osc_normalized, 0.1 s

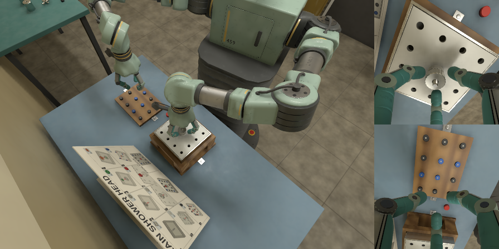R 402 -308 171, 0 0 -100, -82 57 0, 35, tips 0 -26 147, 22 13 147, -22 12 147. L 454 -48 131, 0 0 -100, -72 -70 0, 40, tips 0 27 146, 24 -14 146, -24 -14 147. Base. Camera 744 160 818, -40 -26 -88, -52 85 -1

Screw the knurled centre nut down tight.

[0.000, 0.000, 0.000, 0.000, 0.000, 0.000, 0.50, 0.000, 0.000, 0.000, 0.000, 0.000, 0.000, 0.000, 0.000, 0.000, -0.002, -0.001, 0.001, 0.001, 0.000, 0.328, 0.44, 0.000, 0.000, 0.000, 0.000, 0.000, 0.000, 0.000, 0.000, 0.000, 0.000, 0.000, 0.000]
